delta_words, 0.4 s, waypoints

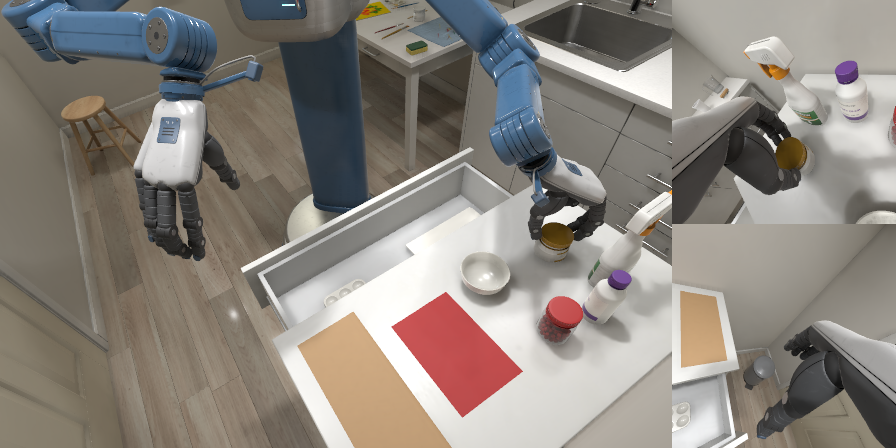R -273 475 470, 0 100 0, -24 0 -97, 136, tips 21 -15 175, 30 148 177, 6 149 178, -18 150 173, -40 147 146. L 397 694 548, 0 100 0, -100 0 -1, 58, tips 22 -26 177, 34 -106 179, 9 -105 178, -14 -57 94, -31 -56 85. Camera 945, -9 74 66, 99 12 0

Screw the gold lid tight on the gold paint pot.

R right 0 tipaway 0 L down 8 close 18t501475494i499513497m500510497r500500496l501500496
